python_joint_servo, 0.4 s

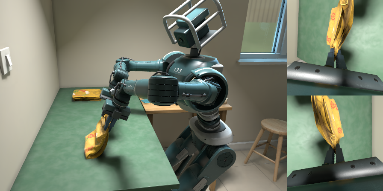R joints 86 25 -86 113 65 -86 -4, 451 -20 138, 38 11 -92, 92 1 39, 6. L joints 110 44 -113 125 73 -65 -1, 438 128 138, 40 -11 -91, -92 -6 -39, 8. Torso joints 314. Base. Camera 436 1079 616, -15 -93 -33, -99 15 3
right.servo_j([1.508, 0.432, -1.506, 1.968, 1.142, -1.501, -0.072])
right.gripper.move(0.006)
left.servo_j([1.924, 0.760, -1.970, 2.190, 1.278, -1.138, -0.022])
left.gripper.move(0.008)
torso.move(0.314)
base.move(0.000, 0.000, 0.000)

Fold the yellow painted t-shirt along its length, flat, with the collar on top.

right.servo_j([1.465, 0.444, -1.565, 2.101, 0.992, -1.513, 0.064])
right.gripper.move(0.004)
left.servo_j([1.871, 0.772, -2.009, 2.328, 1.053, -1.165, 0.167])
left.gripper.move(0.005)
